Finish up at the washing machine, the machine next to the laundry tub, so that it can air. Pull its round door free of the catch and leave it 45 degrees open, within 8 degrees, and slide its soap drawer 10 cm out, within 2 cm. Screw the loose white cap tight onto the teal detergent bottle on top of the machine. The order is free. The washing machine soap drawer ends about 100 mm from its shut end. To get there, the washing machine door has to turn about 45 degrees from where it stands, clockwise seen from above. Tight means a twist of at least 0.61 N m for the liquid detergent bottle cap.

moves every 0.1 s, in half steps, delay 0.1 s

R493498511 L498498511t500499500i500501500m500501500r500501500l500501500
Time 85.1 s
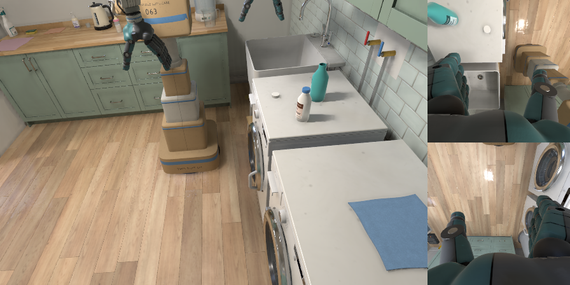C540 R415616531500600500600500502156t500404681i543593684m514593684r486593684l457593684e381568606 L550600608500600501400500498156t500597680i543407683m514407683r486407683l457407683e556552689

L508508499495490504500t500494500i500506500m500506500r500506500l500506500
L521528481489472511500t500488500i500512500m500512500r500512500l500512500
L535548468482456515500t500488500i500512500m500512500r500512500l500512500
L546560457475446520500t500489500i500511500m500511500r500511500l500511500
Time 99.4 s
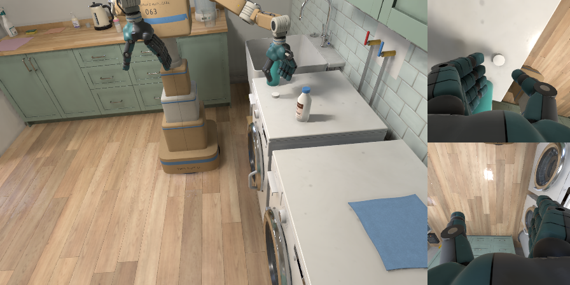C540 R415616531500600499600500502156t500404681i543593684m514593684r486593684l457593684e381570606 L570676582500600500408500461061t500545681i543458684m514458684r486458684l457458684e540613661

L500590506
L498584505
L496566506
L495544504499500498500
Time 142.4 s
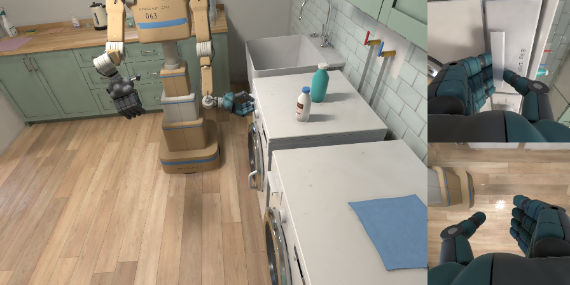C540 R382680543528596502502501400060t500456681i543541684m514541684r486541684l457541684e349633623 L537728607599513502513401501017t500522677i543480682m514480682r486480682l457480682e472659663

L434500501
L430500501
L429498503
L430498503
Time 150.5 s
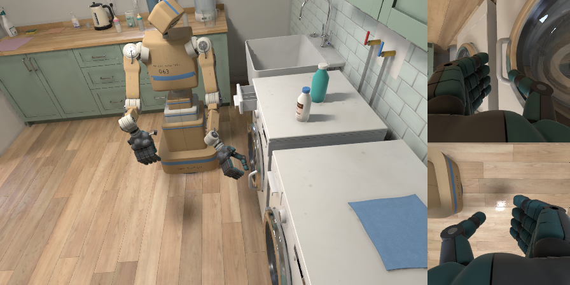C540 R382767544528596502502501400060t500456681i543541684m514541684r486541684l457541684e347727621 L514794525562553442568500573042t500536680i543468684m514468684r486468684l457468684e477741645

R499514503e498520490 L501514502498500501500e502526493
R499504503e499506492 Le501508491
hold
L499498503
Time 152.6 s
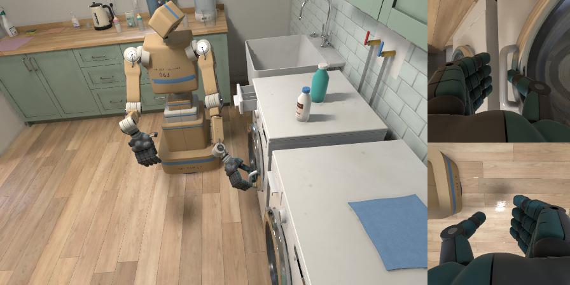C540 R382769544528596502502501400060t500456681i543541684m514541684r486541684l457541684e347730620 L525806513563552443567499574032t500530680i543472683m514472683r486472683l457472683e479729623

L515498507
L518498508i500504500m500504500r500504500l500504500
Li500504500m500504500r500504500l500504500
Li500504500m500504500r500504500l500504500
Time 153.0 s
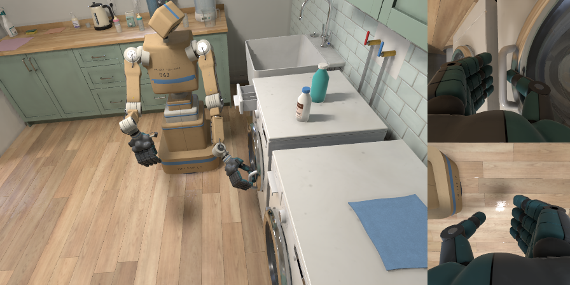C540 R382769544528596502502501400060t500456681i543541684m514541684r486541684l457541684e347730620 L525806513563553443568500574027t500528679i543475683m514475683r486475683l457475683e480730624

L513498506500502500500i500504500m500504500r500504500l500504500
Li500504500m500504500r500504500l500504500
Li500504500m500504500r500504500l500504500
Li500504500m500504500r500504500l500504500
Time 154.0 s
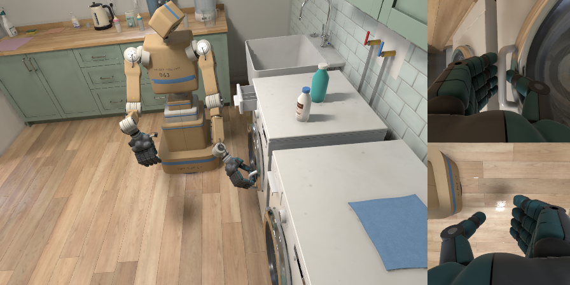C540 R382769544528596502502501400060t500456681i543541684m514541684r486541684l457541684e347730620 L525806513563553442568499573014t500528679i543488683m514488683r486488683l457488683e480731625

L490498508500506500500i500504500m500504500r500504500l500504500
L476498511500508500500t500499500i500499500m500499500r500499500l500499500
L463500514499510503500t500488496i500503498m500503498r500503498l500503498
L447498518499514503500t500477492i500507497m500507497r500507497l500507497
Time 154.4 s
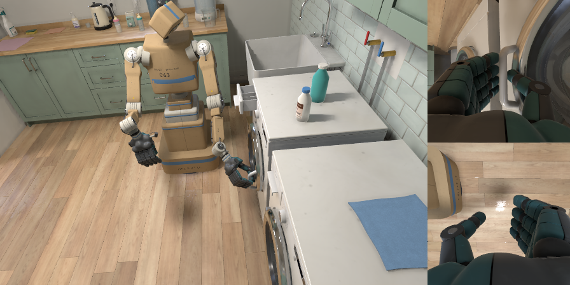C540 R382769544528596502502501400060t500456681i543541684m514541684r486541684l457541684e347730620 L522806514560553440571499570016t500532681i543490683m514490683r486490683l457490683e480734628

R501496502 L434492516498518501500t500471489i500510496m500510496r500510496l500510496
L428492519500518500500
L434494518499518498500
R498498501 L442494517499516498500
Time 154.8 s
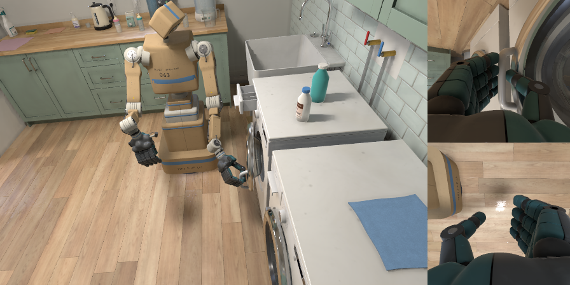C540 R382769544528596502502501400060t500456681i543541684m514541684r486541684l457541684e347730620 L507807518550553432580500560011t500528680i543491682m514491682r486491682l457491682e477744642

L454494515499512498500m500510496
L471494509499508498500
hold
hold
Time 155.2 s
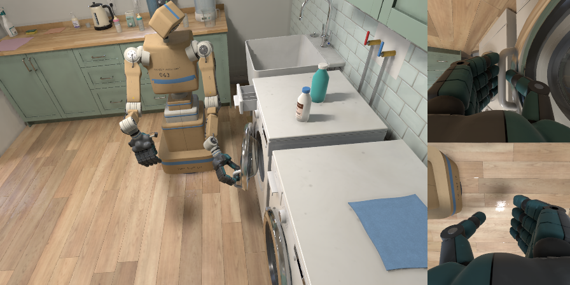C540 R382769543528596502502501400060t500456681i543541684m514541684r486541684l457541684e347730620 L501807521546553429584500555011t500528680i543491682m514491682r486491682l457491682e475747647

hold
L497492497t500484495i500505498m500506498r500505498l500505498
L495492498t500497500i500501500m500501500r500501500l500501500
Lt500501500i500499500m500499500r500499500l500499500
L494492496t500501500i500498500m500498500r500498500l500498500
Lt500501500i500497500m500497500r500497500l500497500
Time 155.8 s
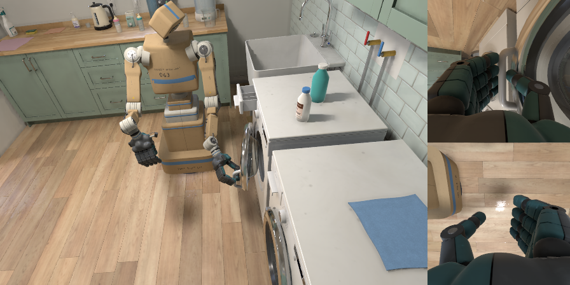C540 R382769543528596502502501400060t500456681i543541684m514541684r486541684l457541684e347730620 L500807521546553429584500555014t500530681i543490683m514490683r486490683l457490683e475747647

L494490500t500501499i500497500m500497500r500497500l500497500
L484478521500500500500t500507499i500489500m500488500r500489500l500489500
L472460540504500499500t500511499i500484500m500483500r500484500l500484500
L464438552517502489500t500510500i500484501m500484501r500484501l500484501
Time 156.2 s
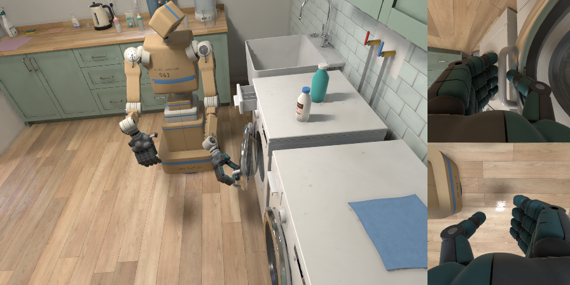C540 R382769543528596502502501400060t500456681i543541684m514541684r486541684l457541684e347730620 L499805521546553429584500555021t500533680i543486683m514486683r486486683l457486683e473748649

L465422554533506481500t500504501
L478430566548512484500t500499500
L494450581555516492500t500496500
L512476583556520496500t500495500i500499500m500499500r500499500l500499500
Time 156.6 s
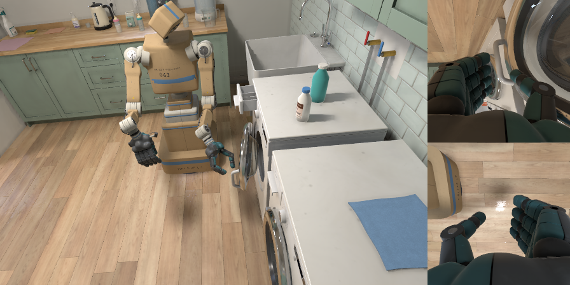C540 R382769543528596502502501400060t500456681i543541684m514541684r486541684l457541684e347730620 L492790537547566442587477545043t500540680i543471684m514471684r486471684l457471684e468751658

L523490573558524495500t500495500
R501496502 L523488549560530488500t500496500
L513476523557534481500t500497500
L503472507547530482500
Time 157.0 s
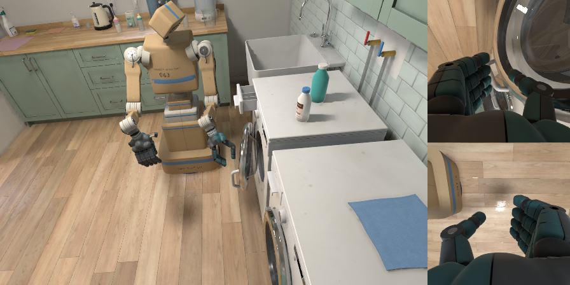C540 R382769544528596502502501400060t500456681i543541684m514541684r486541684l457541684e347730620 L495788549543582461590461517039t500535680i543470684m514470684r486470684l457470684e474750656

L497472503536524487500
L496480501521514492500
hold
hold
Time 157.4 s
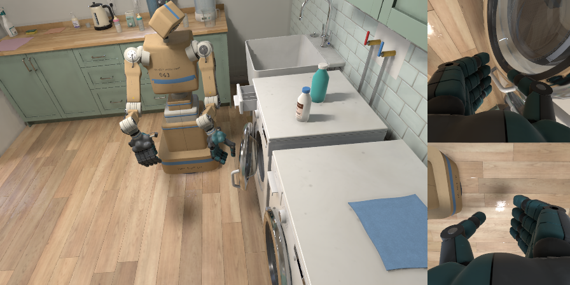C540 R382769543528596502502501400060t500456681i543541684m514541684r486541684l457541684e347730620 L496783550546585475586450488038t500534680i543470684m514470684r486470684l457470684e475747647

L501498502
hold
hold
L501496502
hold
L501496502
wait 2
R499496503
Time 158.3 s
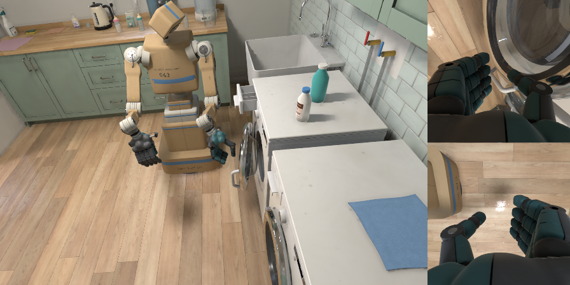C540 R382769543528596502502501400060t500456681i543541684m514541684r486541684l457541684e347730620 L496783551546585476586450488038t500534680i543470684m514470684r486470684l457470684e475746647

R499488503e500488496 L500488500e499490492
R499474503e500472496 L500474500e499474492
R500458500e503454497 L500458500e498458494
R500450500e503444497 L498448501498500501500e498450494
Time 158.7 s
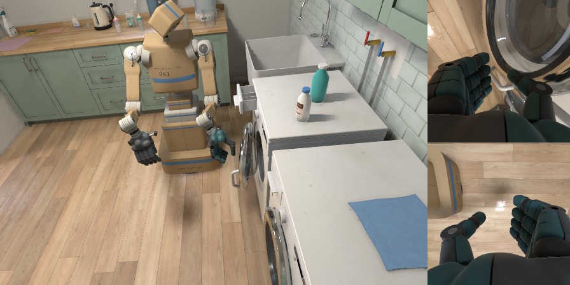C540 R382766543528596502502501400060t500456681i543541684m514541684r486541684l457541684e347728620 L496780550546585476586450489038t500534680i543470684m514470684r486470684l457470684e475744647

R501442502e502442495 L499442503e499448492
R499448503e503446497 L499448503e499450492
R499456503e503448497 L500456500e497452493
R501460502e504450499 L500460500e497452493
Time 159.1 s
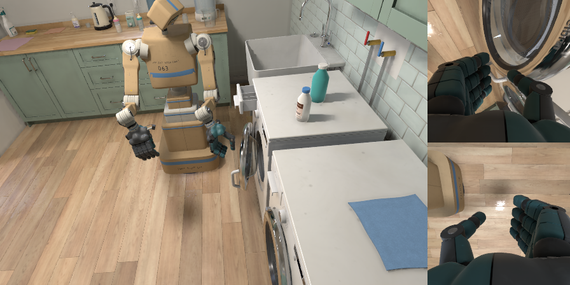C540 R382754543528596501502501400060t500456681i543541684m514541684r486541684l457541684e347717620 L496769550546585475586450489038t500534680i543470684m514470684r486470684l457470684e475734647

R501458502e504450499 L499456503e498452494
R499458503e504450499 L500458504e498452494
R499458503e502450499 L499460503e498452494
R499458503e503450497 L501458502e497452493
